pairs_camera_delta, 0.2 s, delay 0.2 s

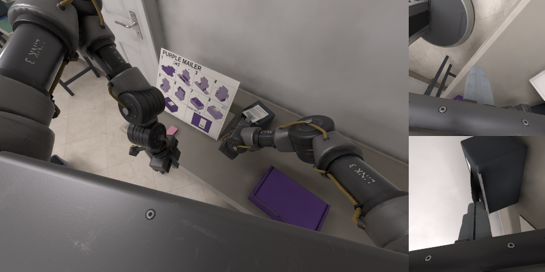R 210 -82 806, 51 -63 59, -18 60 78, 0. L -104 104 610, 20 53 83, 20 -85 49, 0. Base. Camera 1550, 0 -50 -86

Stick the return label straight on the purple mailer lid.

R: position x=-6 y=-14 z=-59 rotation rx=+2.7 ry=-5.1 rz=-8.6 grip=-1 | L: position x=+0 y=+1 z=-1 rotation rx=+0.1 ry=+0.0 rz=+0.0 | base forward=+0 left=+0 turn_left=+0.0
